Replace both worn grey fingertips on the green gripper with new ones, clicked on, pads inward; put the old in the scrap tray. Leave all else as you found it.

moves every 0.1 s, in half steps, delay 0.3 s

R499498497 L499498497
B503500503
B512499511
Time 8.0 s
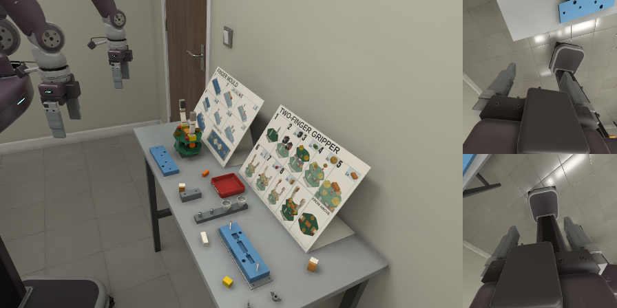C533 R399605434500600500505500400094e371490406 L403613538500600500504500400094e375498509

B524497522
R507502498 B535496533
B544496542
B552496548
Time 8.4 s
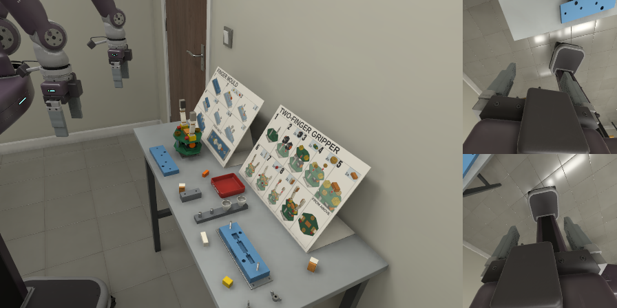C533 R401604436501600500507500400094e374490406 L402613540500600500506500400094e376499510

B557496553
B559496556
B559497556
B557497553
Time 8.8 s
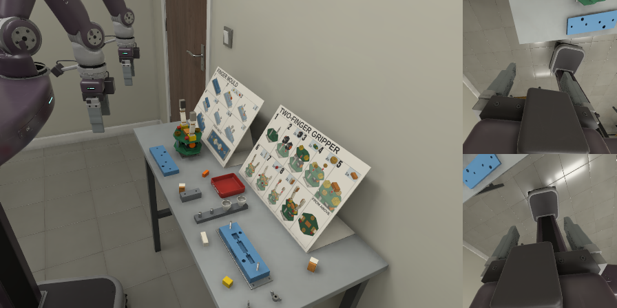C533 R421605445500600500521500402094e395490412 L408613548500600500520500402094e384499515

L496498499 B552496549
B544496542
B535497533
B524498522
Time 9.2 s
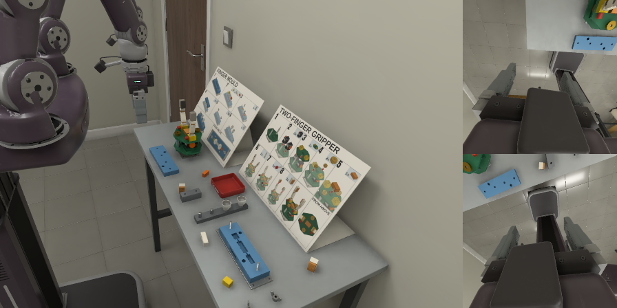C533 R442605461500600500537500407094e422490424 L413613561500600499536500407094e394499523

B512499511
hold
hold
hold
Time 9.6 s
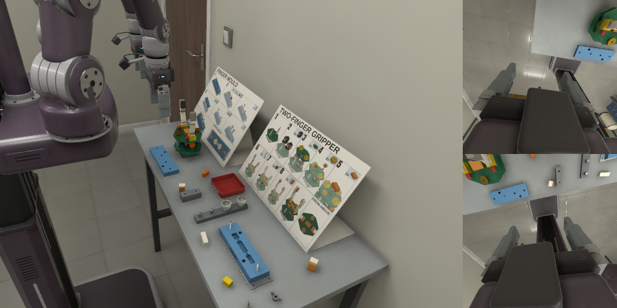C533 R452605471500600500545500411094e437490433 L414613567500600499544500410094e399498529

hold
hold
hold
hold
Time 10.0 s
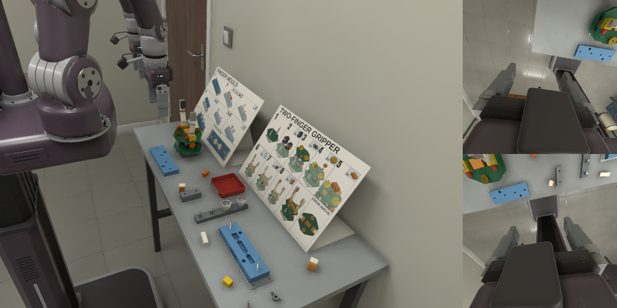C533 R451605470500600500545500411094e438490433 L413613567500600500544500410094e399498530

hold
hold
R501500498500500500496
R505502508
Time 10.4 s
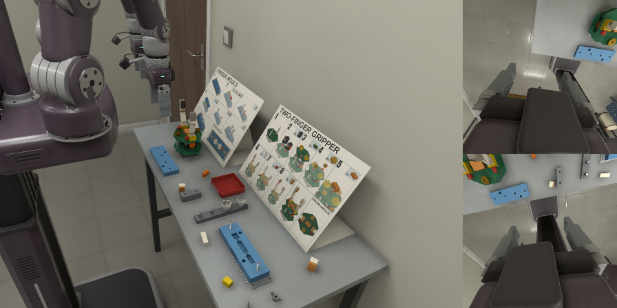C533 R452605471500600500545500411094e438490434 L414613567500600499544500410094e400499530

R511506521500500500491
R519516541
R527522561500500500488
R535526579
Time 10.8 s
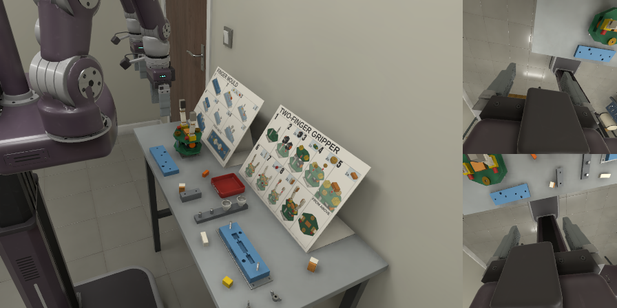C533 R453605472500600500545500411081e439490434 L413613567500600499544500410094e399499530

R543530588502500501487
R544532590
R542530590503500499491
R538528582
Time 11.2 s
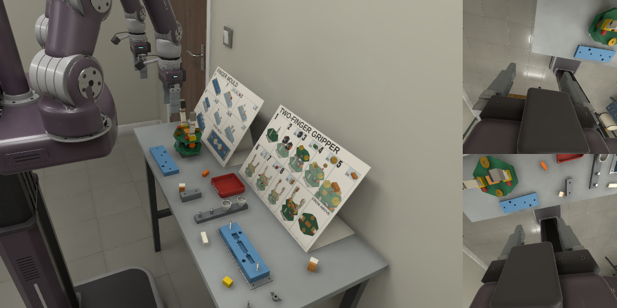C533 R461612490499600499545499411056e445501448 L413613567500600500544500410094e399498530

R532524569503500499497
R521516548
R512508530
R506502513
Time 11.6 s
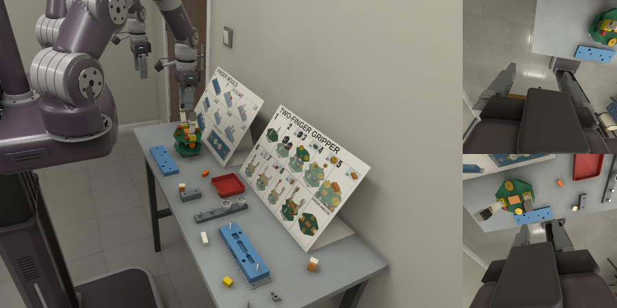C533 R468617507499600499545499411044e449512458 L413613567500600500544500410094e399498530

R501500503
hold
hold
hold
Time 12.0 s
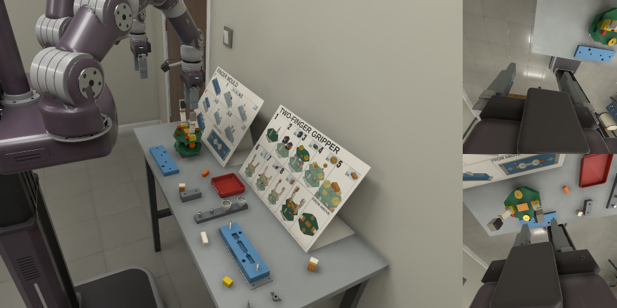C533 R471619513500600499545500411044e451519462 L413613567500600499544500410094e399498529

hold
R499496496
hold
R498496495
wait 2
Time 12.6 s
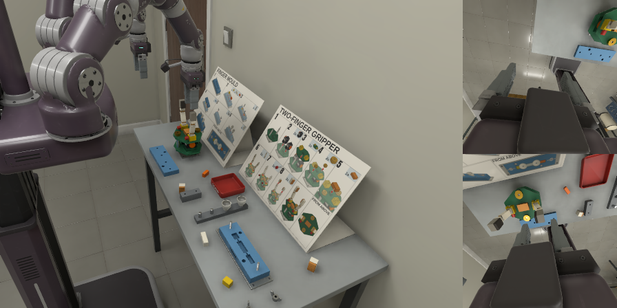C533 R471619513500600500545500411044e451519462 L413613567500600499544500410094e399498530

hold
R503508499
R506518502
R506530502500498500500
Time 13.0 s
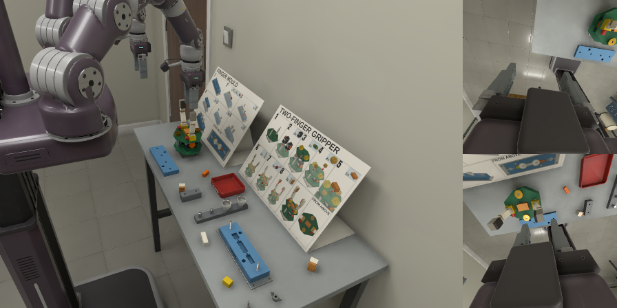C533 R471619513500600500545500411044e451519462 L413613567500600499544500410094e399498530

R504538501501498498497
R502540501
R500534500
R499524497502500501500
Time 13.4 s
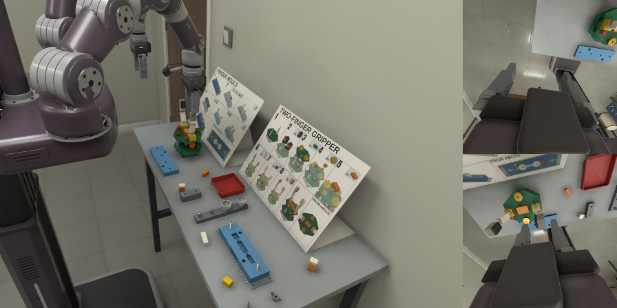C533 R472625513500600499545500411044e452522463 L413613567500600499544500410094e399498530

R499512496
hold
R499500497
hold
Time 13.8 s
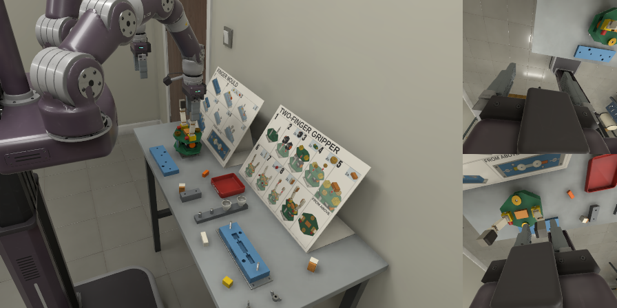C533 R472631514500600500546500411041e453528466 L413613567500600499544500410094e399498530

R499498497500500500460
hold
hold
hold
hold
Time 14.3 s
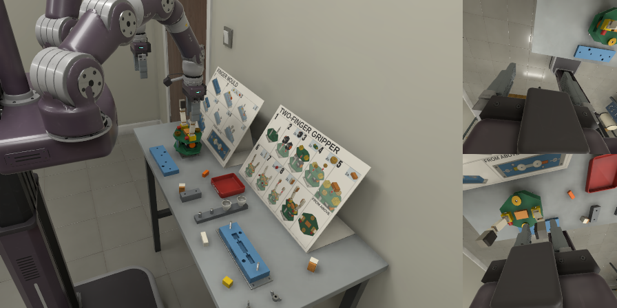C533 R472632514500600500546500411036e453528466 L413613567500600499544500410094e399498530

hold
R499494497
R499488497
R499478497
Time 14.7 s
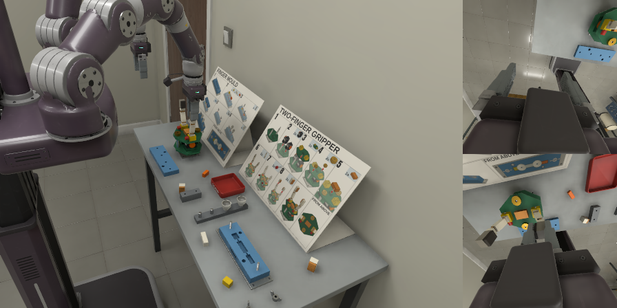C533 R472632514500600500546500411021e453528466 L413613567500600499544500410094e399498530

R499466496
R499454496
R499458491
R508466484
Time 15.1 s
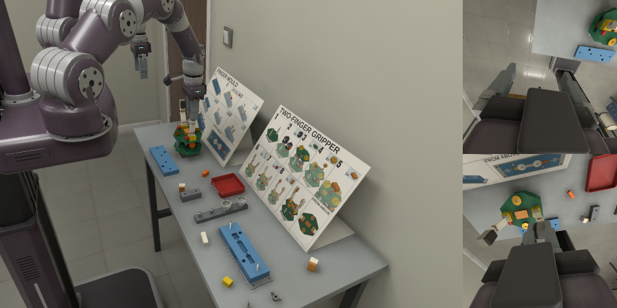C533 R472631514500600500545500411021e453527465 L414613567500600499544499410094e399498529

R518480475
R526504458
R536526443
R544544433
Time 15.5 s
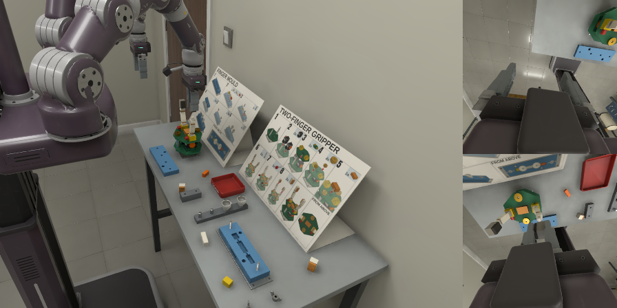C533 R473622512500600500546500411021e452521462 L413613567500600499544500410094e399498530

R546556425
R546560425
R546560425
R548560426
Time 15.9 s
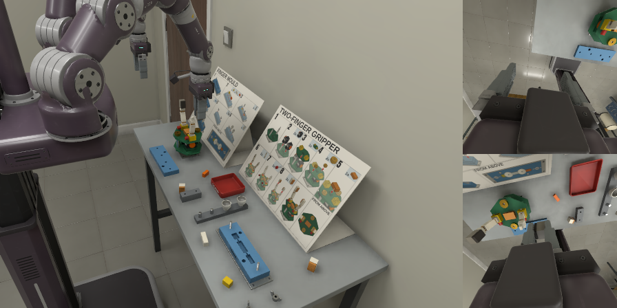C533 R481627501499600500546500411021e458520458 L413613567500600499544499410094e399498530

R549562424
R546562427
R542564432
R534560447
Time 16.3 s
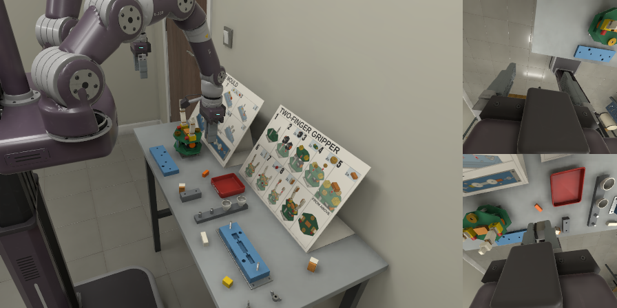C533 R492641485499600500546501411021e468526454 L413613567500600499544499410094e399498530

R525554460501502498500
R513542475
R505528487
R502512494
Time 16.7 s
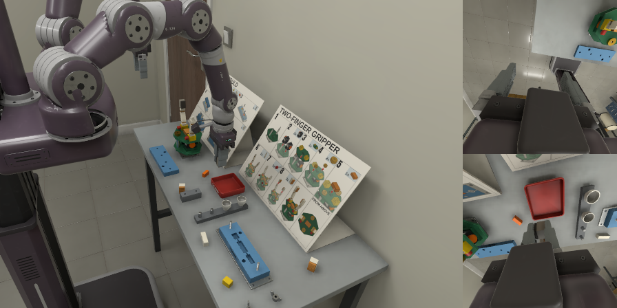C533 R501655472499600500546500411021e478536449 L413613567500600499544500410094e399498530

R501502498
hold
hold
R501510498
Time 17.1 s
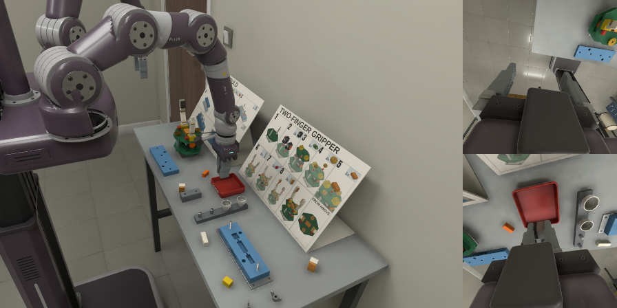C533 R503662468500600500545500411021e481542448 L413613567500600499544500410094e399498530

R501522498
R503536499
R503546499
R501544496501500498500
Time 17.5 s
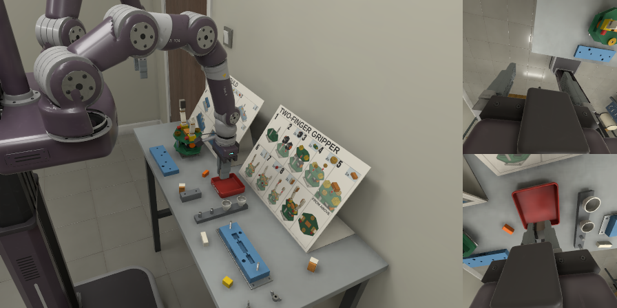C533 R503664468500600500545500411021e481543448 L413613567500600499544500410094e399498530

R499534496
R499522497
R496512499500500500513
hold
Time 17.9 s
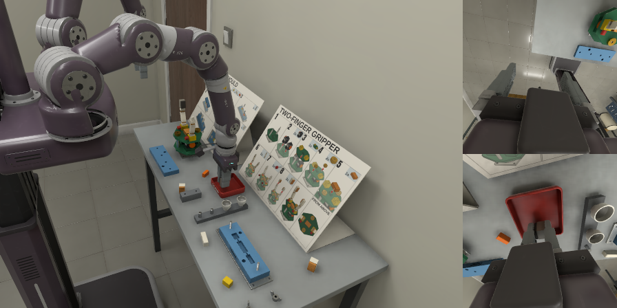C533 R504673468500600500545500411021e482552449 L413613567500600499544500410094e399498530

R499500497
hold
hold
hold
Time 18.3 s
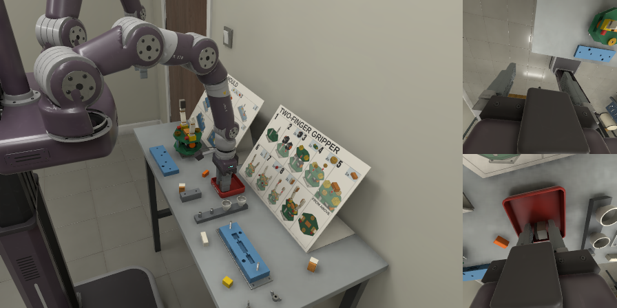C533 R504676469500600500545500411034e482555449 L413613567500600499544500410094e399498530

R499490497 L510500491500500500497
R499480497 L521500484500500500490
R501468498 L537502473
R501456496 L554506462500500500490
R503444491499504497500 L570508453
R508436484499510497500 L580510448501500498490
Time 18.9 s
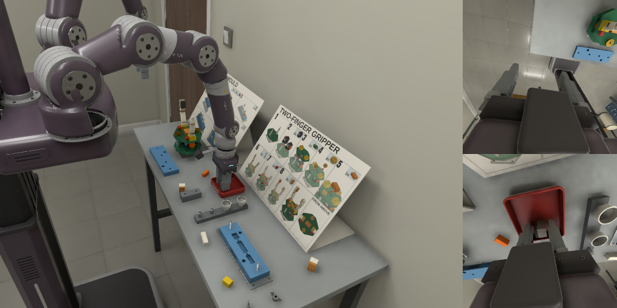C533 R504674469500600500545500411034e482553449 L416613566500600499544500410084e401498529

R520440469497516497500 L582510445501498498500
R531448450496522494503 L584510445501498498490
R542460432496526492500 L586510446
R548468420496528492500 L583510447501500498493
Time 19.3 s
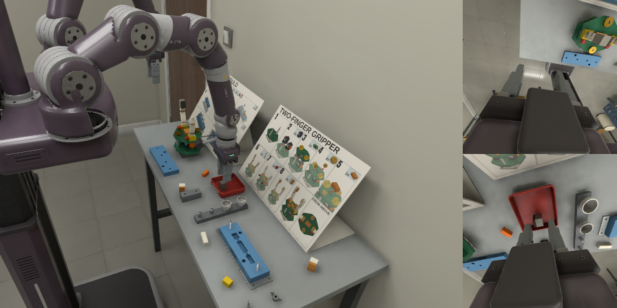C533 R505662467502600500542499409034e482542447 L430616557499600500544500410064e410499525

R553472413496528492500 L575508451
R554474411497528490500 L563506457499500497497
R554474411497528490500 L543504469
R556474412497528490503 L526502482
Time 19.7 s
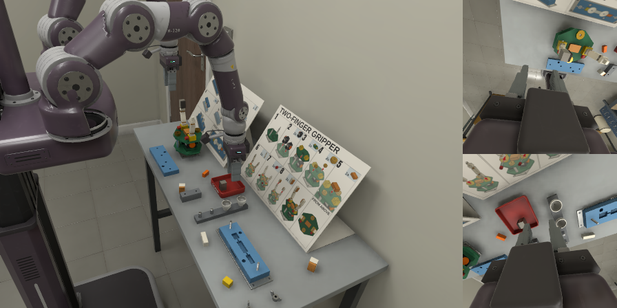C533 R514653454506600497524495403037e485533438 L449618545499600501545501411047e421502519

R553474413497528490500 L512500491
R553474413498528489500 L503498497
R555474414498528489500
R555474414498526489500
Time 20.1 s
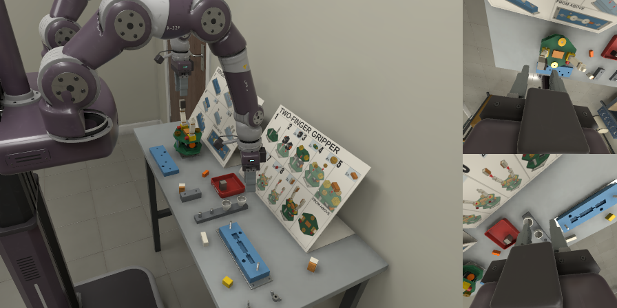C533 R526648435512599494503494400040e489529425 L459620538499600500545501411044e427504516

R556472412498526489500
R556474412500528489503
R554478415500528487500
R550484420500528487500
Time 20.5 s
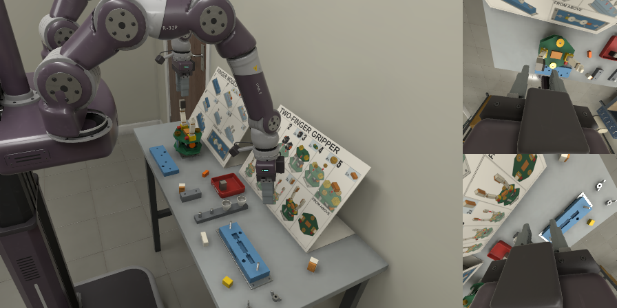C533 R538642416518598490482494402040e492527413 L460620538500600500545500411044e428504516

R544496433500524489500
R536506449500520489500
R522512468501514492500
R512514485499510496500
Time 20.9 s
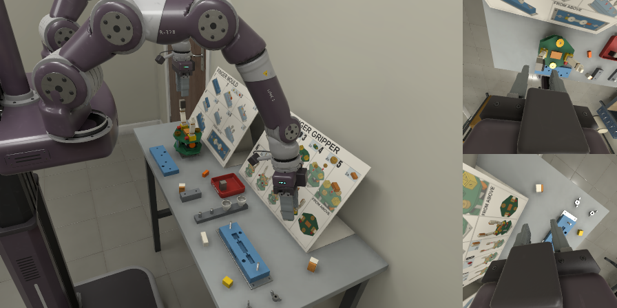C533 R550638398523596487462497408043e494527402 L460620538500600500545500411044e428504516

R505508493
hold
hold
hold
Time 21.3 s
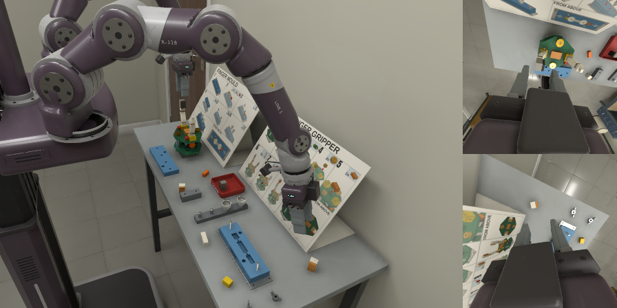C533 R556641390526595485451499413043e496532398 L460620538500600500545500411044e428504516

hold
R499498502
R499498504 L496498501
hold
hold
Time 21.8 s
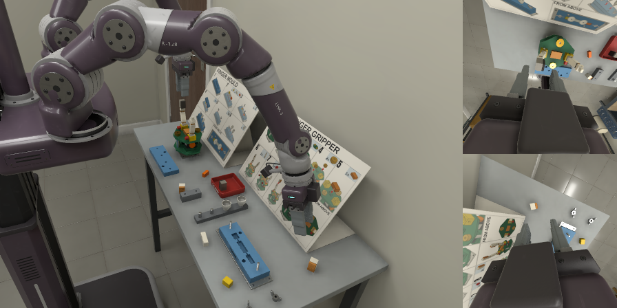C533 R556641390526595484451499413043e496533398 L460620538500600500545500411044e428504516

hold
L498508499
L499520497
L499532497
L498542499501500498497
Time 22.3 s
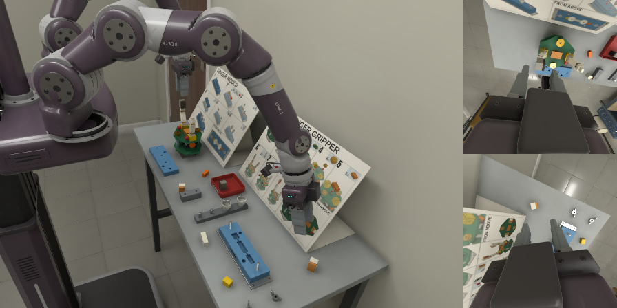C533 R556641390526595484451499413043e496533399 L459620538500600500545500411044e427504516

L498540499
L498534499
L498522499
L498512499
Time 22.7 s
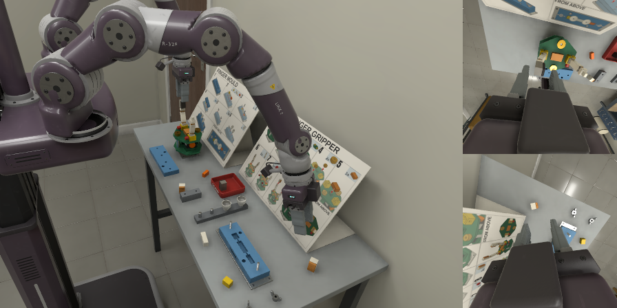C533 R556641390526595484451499413043e496533399 L460627538500600500545500411041e431509518

L498506499
hold
hold
L497498501500500500460
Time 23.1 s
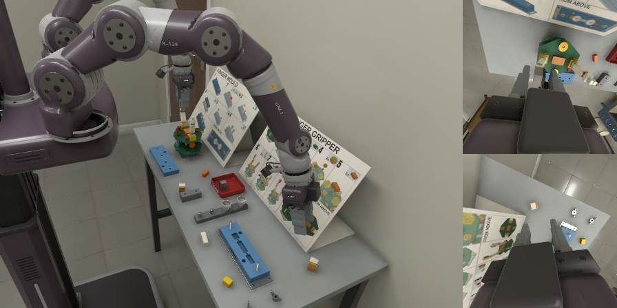C533 R556641390526595484451499413043e496533399 L460632538500600500545500411041e433513519

hold
hold
hold
hold
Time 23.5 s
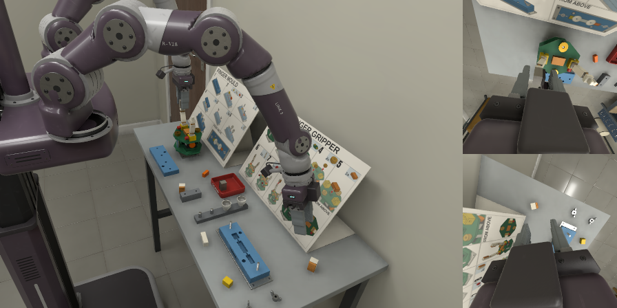C533 R556641390526595484451499413043e496533399 L460633538500600500545500411036e433513519

hold
L496494499
L496488499
L498480499
L498468499
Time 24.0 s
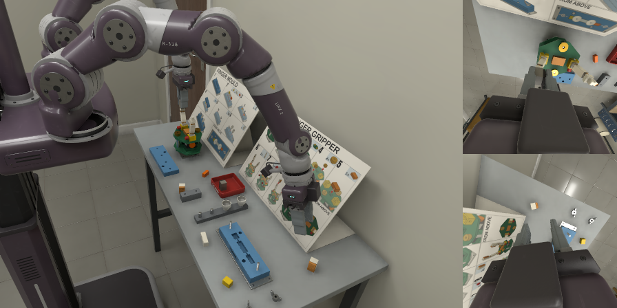C533 R556641390526595484451499413043e496533399 L460633538500600500545500411021e433513519

L502458494
L507462486
L522468470
L536472454
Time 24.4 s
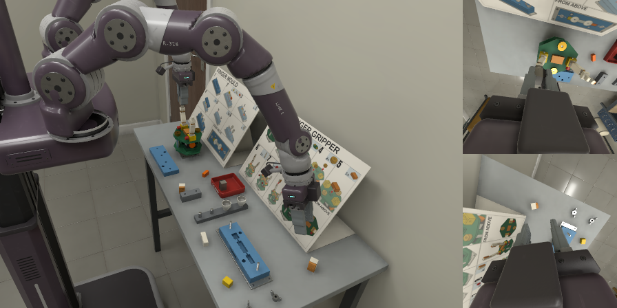C533 R556641390526595484451499413043e496533399 L460628538500600500545500411021e431510518

L551474436
L560476422
L562478416
L564484417
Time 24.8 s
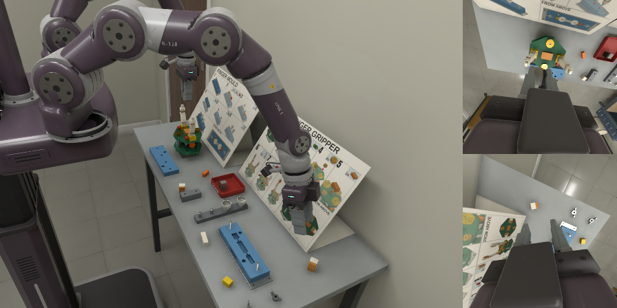C533 R556641390526595484451499413043e496533399 L466621530500600501545501411021e431506512

L561498420
L556514427
L552538432
L548558439
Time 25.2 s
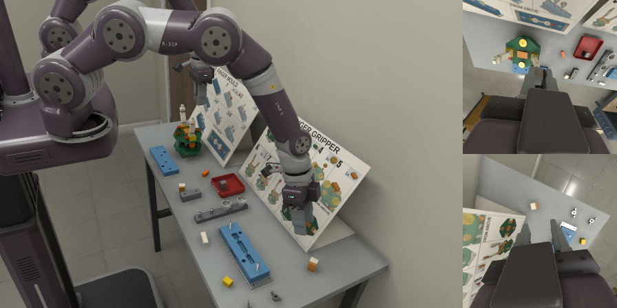C533 R556641390526595484451499413043e496533399 L481617512500600501545501411021e437506500

L546572442
L544580444
L542584443
L542584443
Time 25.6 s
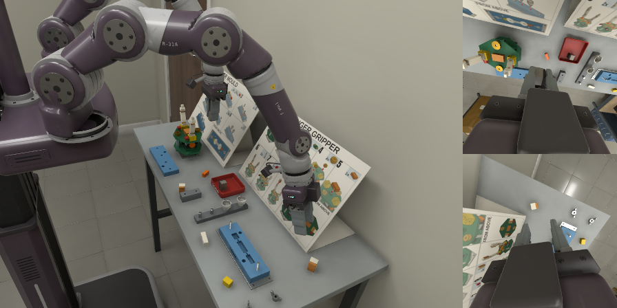C533 R556641390526595484451499413043e496533399 L492627497499600501545501411021e446514492

L541582445497498497500
L541580447
L537572452499500497500
L530562460
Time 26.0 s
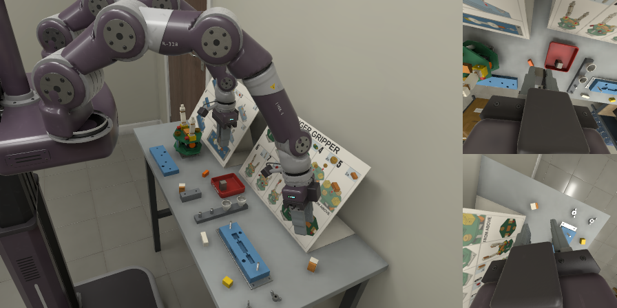C533 R556641390526595484451499413043e496533399 L504647483499600500546501411021e458537483

L521544471
L512528483
L503514492
hold
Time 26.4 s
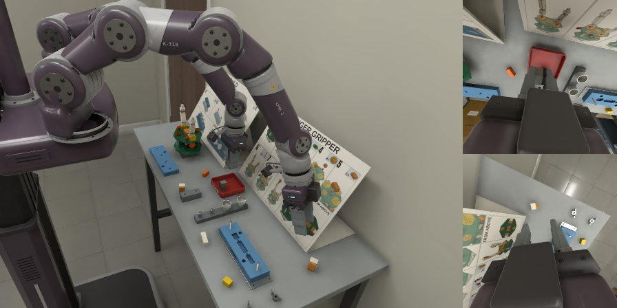C533 R556641390526595484451499413043e496533399 L510660474499600500546501411021e461552478

L497498501
L497498501
L497500501
L497508497
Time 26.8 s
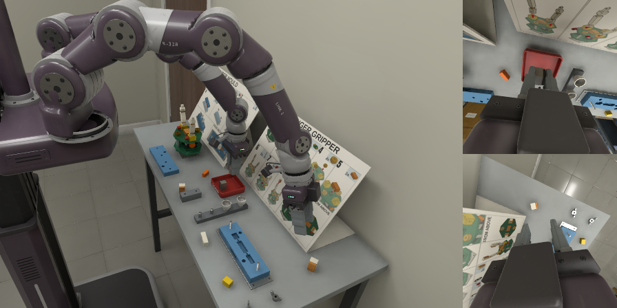C533 R556641390526595484451499413043e496533399 L512663473500600500546500411021e461557477

L496518494
L496534494
L495546496
L497542497
